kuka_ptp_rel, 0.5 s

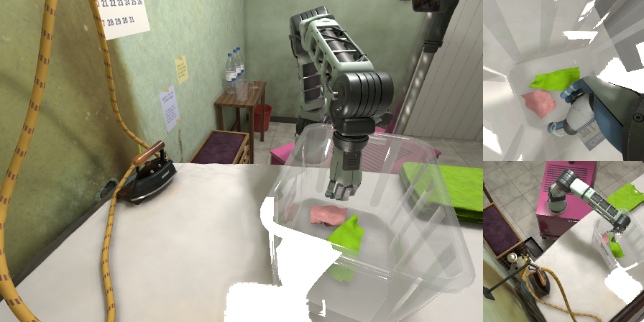R joints -20 24 39 85 -16 74 -1, 649 371 959, -26 -51 -82, 39 73 -57, 50, tips 12 8 105, 18 71 105, 3 71 105, -11 71 102, -23 73 92. Camera 1065 638 1327, -41 -72 -57, -86 52 -3

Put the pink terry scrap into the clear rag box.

PTP_REL {A1 -5.89, A2 4.02, A3 -0.92, A4 -21.87, A5 -1.67, A6 17.56, A7 -0.98}
GRIP(50.4)
